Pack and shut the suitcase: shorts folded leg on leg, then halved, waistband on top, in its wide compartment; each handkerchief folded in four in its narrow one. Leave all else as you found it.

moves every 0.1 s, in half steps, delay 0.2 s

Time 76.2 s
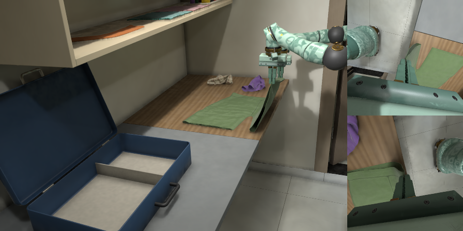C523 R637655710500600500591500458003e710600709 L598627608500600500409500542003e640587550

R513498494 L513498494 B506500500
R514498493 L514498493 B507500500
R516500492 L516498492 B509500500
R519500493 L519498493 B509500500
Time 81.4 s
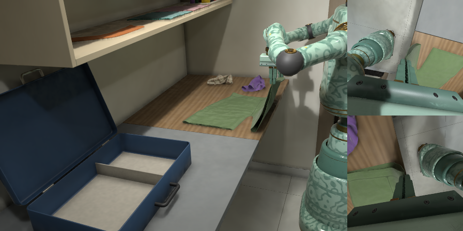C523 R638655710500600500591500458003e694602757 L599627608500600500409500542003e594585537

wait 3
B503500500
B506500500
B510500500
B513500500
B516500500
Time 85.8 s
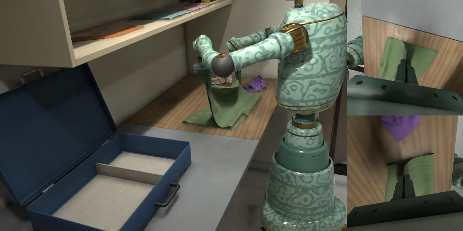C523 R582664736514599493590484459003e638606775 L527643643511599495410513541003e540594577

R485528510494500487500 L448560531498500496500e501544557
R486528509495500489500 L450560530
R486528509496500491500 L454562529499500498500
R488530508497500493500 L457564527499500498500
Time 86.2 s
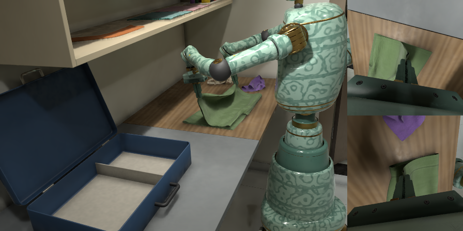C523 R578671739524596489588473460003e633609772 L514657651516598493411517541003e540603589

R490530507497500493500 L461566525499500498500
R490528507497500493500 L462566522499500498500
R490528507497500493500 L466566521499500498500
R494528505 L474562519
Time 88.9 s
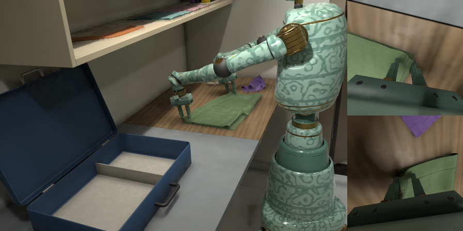C523 R573684742525596489587472460030e628616766 L499685660515599493410516541030e547609623

R471494514510500526500 L469492515509500518500
R482466509510500522500 L484462508507500514500
R496436502509500518510 L504432498505498511510
R517422494506500513500 L527420492e479488413
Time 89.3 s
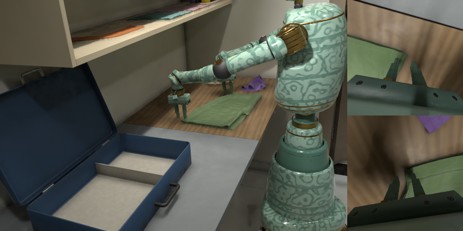C523 R568681745508600497591491458030e632615768 L493682663503600499409503542030e545610617

R537426489 L551424491501500502500
R548430488501500502500 L562428491
R551432487 L562430491
R551430487501500502500 L562430491
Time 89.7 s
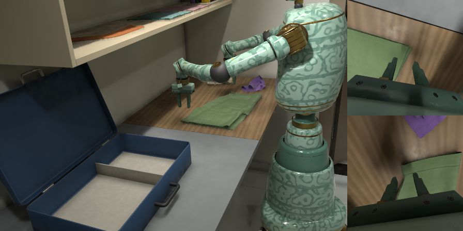C523 R574665743501600500591499458040e639607775 L502666661499600500409499541040e541607600

R549432488 L560430491
R535454490 L544452495
R515482495 L519480498
R502498499499500498500
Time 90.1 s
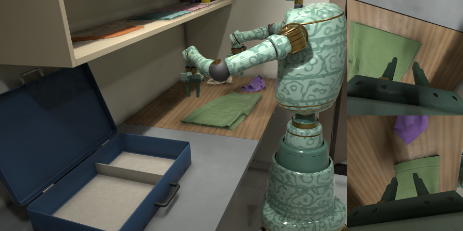C523 R583652740500600501591501458040e644600780 L513653659499600501409499541040e539602592

R500500500
hold
hold
R500498500
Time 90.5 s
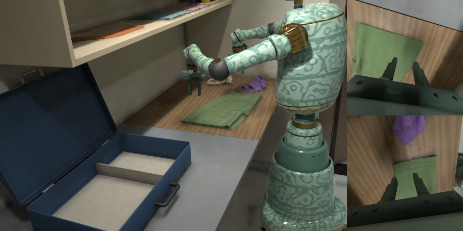C523 R584652740500600500591500458040e645599780 L513652659500600500409500541040e539602592

R500498500 L501496502
hold
R502498499
hold
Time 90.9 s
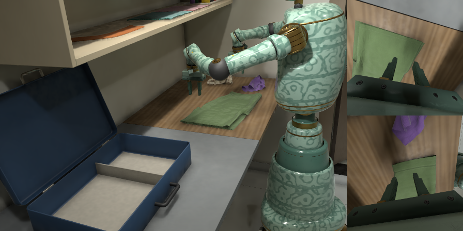C523 R584652740500600500591500458040e644599780 L514652660500600500409500541040e539601592

hold
R501504479500516500515 L506506513500516500515
R503510459500530500500 L513512527500530500500
R503514450500534500500 L514514533500536500500
R503514450500536500500 L514514533500536500500
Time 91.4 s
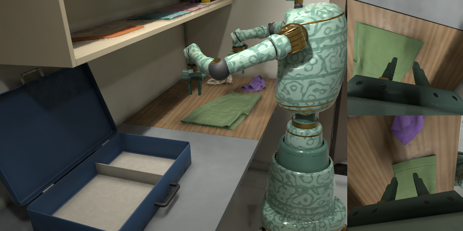C523 R584653737500600500587500451055e642600779 L514653662500600500412500548055e539603595

R503512450500536500500 L516516534500536500500
R501512451500536500500e470514483 L515514533501536502500
R500512449500536500500e468516480 L514514533501536502500
R502512448500536500500 L514514533500534500500
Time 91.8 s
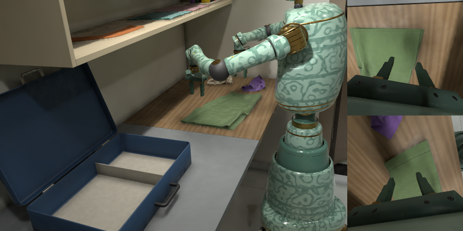C523 R584656727500600500572500430055e636602776 L517656669500600500428500570055e540606601

R503512450500536500500 L514516533500534500500
R503514450500536500500 L514514533500536500500
R501514451500536500500 L514514533500536500500
R501512451500534500500 L514514533501536502500
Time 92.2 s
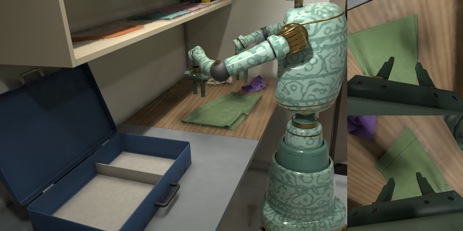C523 R584659716500600500550500414055e629604772 L520660676500600500449500586055e542608608

R501512451500536500500 L516514534501536502500
R503512450500536500500 L515514533501536502500
R503512450500536500500 L514514533500536500500
R503512450500536500500 L514514533500534500500
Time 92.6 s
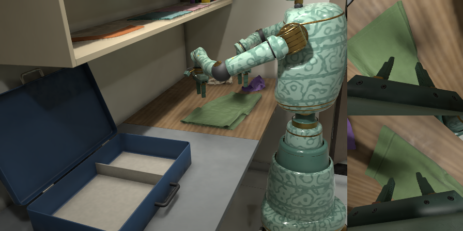C523 R584662705500600500526500403055e621606766 L523663683500600500474500597055e545610615

R501512451500536500500e471516467 L514514535502534499500
R501512451500534500500 L514514533503536501500
R503514450500534500500 L514514533501536502500
R503514450500536500500 L514514533501536502500
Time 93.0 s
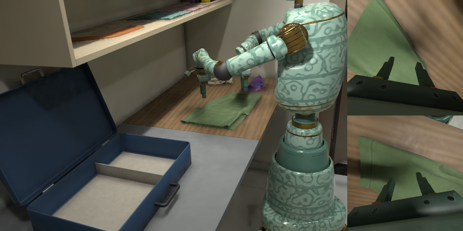C523 R584664695500600500499500400055e614608759 L526667691501600500500500600055e548612622

R501512451501536502500 L515514533500536500500
R501512451501536502500 L514514533500536500500
R503512450500536500500 L514514535500534500500
R502518453498534501500 L513518532501532502500
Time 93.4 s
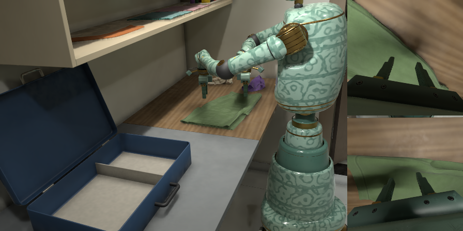C523 R584667684500600501473501404055e607610751 L529670698500600500527500596055e552612630

R502546471498520501500e505538473 L509546520501520502500
R502568490e524554484 L503570507
R503552501 L500552500
hold
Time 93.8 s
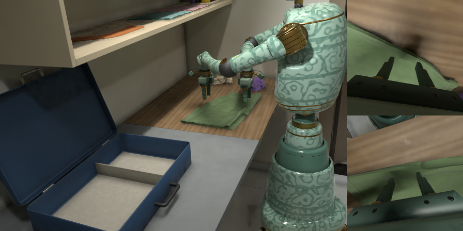C523 R584675676500600500455500411055e607617745 L532678703500600499545500589055e557614637

L499500498
hold
R500502500 L502500499
R495514503 L511508495
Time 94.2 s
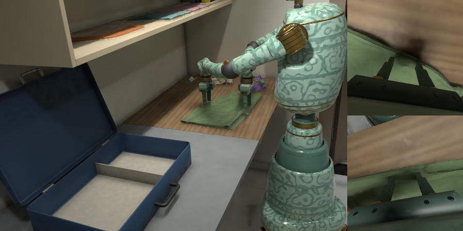C523 R584679676500600500455500411055e608618745 L531682703500600500545500590055e558615637

R491526504 L520518491
R495532503 L516528492
R498532501 L506528499
R502522499 L503520501500502500500
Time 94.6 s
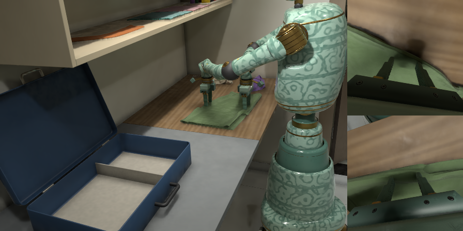C523 R583684677500600500455500410055e610621744 L534686702500600500544500590055e558618635

R500510500 L502510499
R500504500 L499504498
R502504499 L499504498
R502504499 L500504500
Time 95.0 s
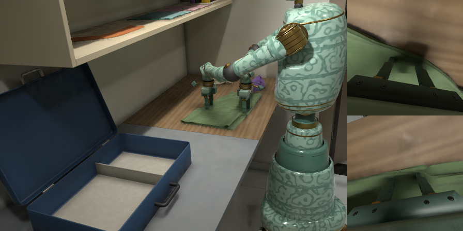C523 R583687677500600500455500410055e611623743 L534689702500600500545500589055e559619636

hold
hold
hold
hold
R500504500500500500490 L499504498502500499490
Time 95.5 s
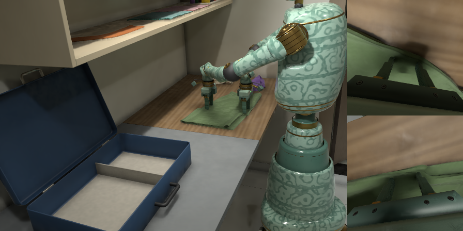C523 R583688677500600500455500411055e611623743 L534689702500600500545500589055e559619636

R500504500500500500490 L499502498502500499490
R500502500502500499490 L502502499500500500490
R501502502502500499490 L500504500500500500490
R503502501500500500490 L500504500500500500490
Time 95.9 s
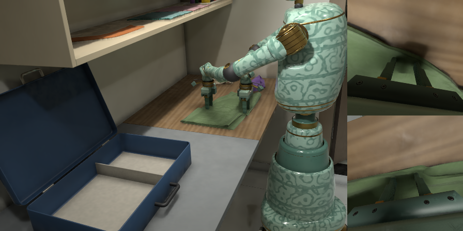C523 R583688677500600500455500410036e611623743 L534689702500600500545500589038e559619635

R503504501500500500490 L500504500500498500490
R500504500500500500490 L502502499500498500490
R500502500500500500490 L502502499500500500490
R501504502500500500490 L499504498500500500490
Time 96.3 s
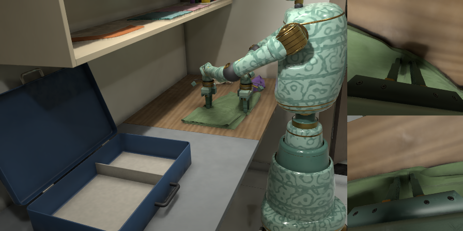C523 R583688677500600500455500410019e611623743 L534689702500600500545500589019e559619636

R501504502502500499491 L500504500500500500491
R500502500502502499494 L500504500500500500494
R500504500500502500494 L499504498500500500494
L499504498500500500495
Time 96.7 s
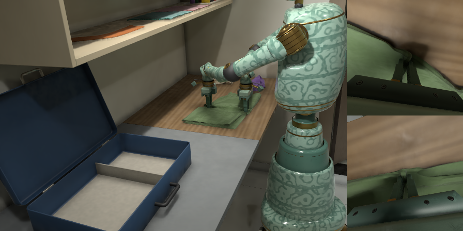C523 R583688677500600500455500411004e611623743 L534689702500600500545500589010e559619636

hold
hold
R501504502500500500490
hold
hold
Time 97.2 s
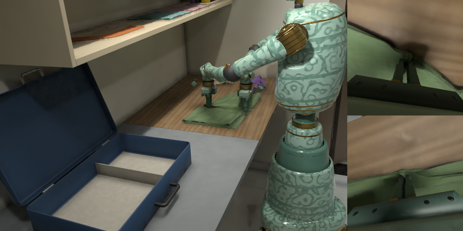C523 R583688677500600500455500411004e611623743 L534689702500600500545500589010e559619636

hold
L499502498
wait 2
R502494499 L500494500
R502482499 L500482500
R500462500 L499462498
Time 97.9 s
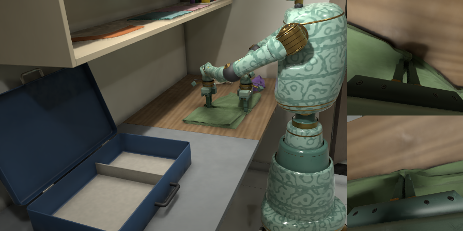C523 R583688677500600500455500411004e611623743 L534689702500600500545500589010e559619635

R500446500 L501446497
R502432499 L502432499
R502428499 L502428499
R502452499 L502452499
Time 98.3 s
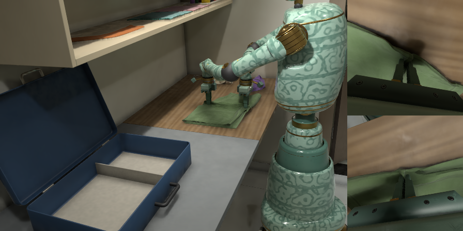C523 R583679677499600500455500411003e607616745 L534680702500600500545500589010e555616633

L500482500
R502498499
R500498500
hold
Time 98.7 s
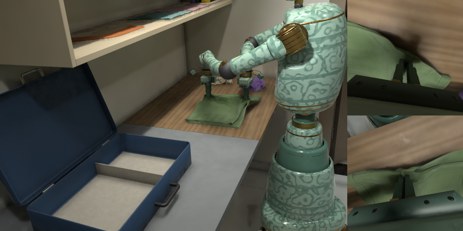C523 R583671677500600500455500411003e605612746 L534672702500600500545500589010e554614632

hold
hold
R499500498
hold
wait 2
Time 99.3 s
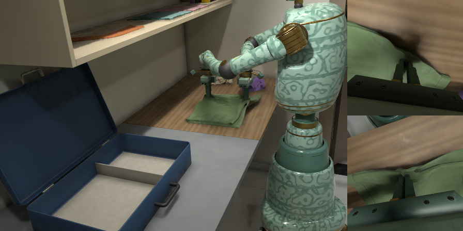C523 R583671677500600500455500411003e605612746 L534672702500600500545500589010e554614632

L500500500
R502510499 L500510500
R502528499 L502528499
R503542501 L502542499
R501546502 L500546500
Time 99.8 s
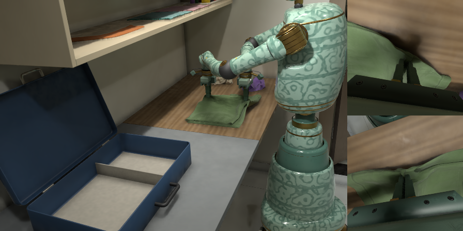C523 R583674677500600500455500411003e606614745 L534675702500600500545500589010e555615633

R500536500500498500500 L500534500
R500518500 L500516500
hold
hold
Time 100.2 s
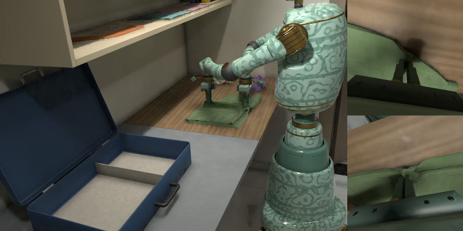C523 R583681677500600500456500410003e608618744 L534682702500600500545500589010e557617634

hold
L502514499
L502526499500500500535
L500520500
hold
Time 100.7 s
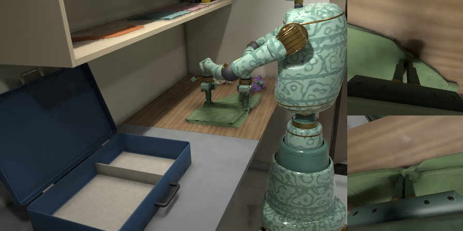C523 R583681677500600500455500410003e608618745 L534684702500600500545500589013e558618634

hold
L502498499
hold
L502496499500500500505
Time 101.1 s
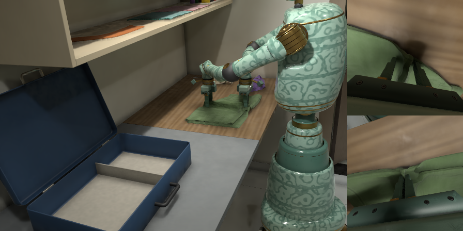C523 R583681677500600500455500410003e608618745 L534686702500600500545500589045e558618634

L500476500
L500454500
L500442500
L501446497500498500510
